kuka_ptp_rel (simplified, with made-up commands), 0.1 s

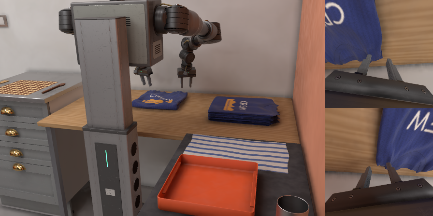R joints 76 18 -101 67 -56 -14 114, 647 -151 82, 26 10 -96, -38 92 -1, 44. L joints 77 13 -104 65 -55 -13 119, 645 115 82, 26 -10 -96, 38 93 1, 44. Torso joints 846. Base. Camera -1283 -642 628, 89 30 -33, 31 -95 -4

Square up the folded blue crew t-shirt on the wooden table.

R: PTP_REL {A1 0.77, A2 0.28, A3 -0.64, A4 0.45, A5 -0.28, A6 1.49, A7 -3.07}
L: PTP_REL {A1 0.54, A2 0.21, A3 -0.10, A4 0.07, A5 -0.56, A6 1.46, A7 -3.55}
